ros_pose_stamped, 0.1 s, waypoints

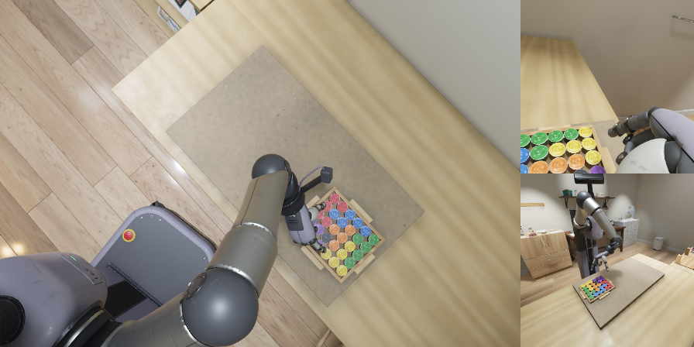R 462 -320 128, 35 -45 -82, -79 -61 0, 55, tips 12 -7 104, 13 85 105, 5 36 62, -8 34 55. Base. Camera 381 -213 998, 11 8 -99, 61 -79 1
pose: {position: {x: 0.4623, y: -0.3195, z: 0.1278}, orientation: {x: 0.856, y: -0.423, z: 0.268, w: 0.130}}
gripper: {position: 0.0551}
thumb: {thumb_x: 0.0123, thumb_y: -0.0068, thumb_z: 0.1043}
index: {index_x: 0.0125, index_y: 0.0855, index_z: 0.1048}
middle: {middle_x: 0.0052, middle_y: 0.0363, middle_z: 0.0620}
ring: {ring_x: -0.0084, ring_y: 0.0336, ring_z: 0.0554}
base: {forward: 0.0000, left: 0.0000, turn_left: 0.000}

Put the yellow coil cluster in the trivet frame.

pose: {position: {x: 0.4677, y: -0.3048, z: 0.1367}, orientation: {x: 0.857, y: -0.423, z: 0.265, w: 0.130}}
gripper: {position: 0.0550}
thumb: {thumb_x: 0.0124, thumb_y: -0.0067, thumb_z: 0.1043}
index: {index_x: 0.0126, index_y: 0.0857, index_z: 0.1047}
middle: {middle_x: 0.0052, middle_y: 0.0363, middle_z: 0.0621}
ring: {ring_x: -0.0084, ring_y: 0.0338, ring_z: 0.0540}
base: {forward: 0.0001, left: -0.0001, turn_left: 0.000}
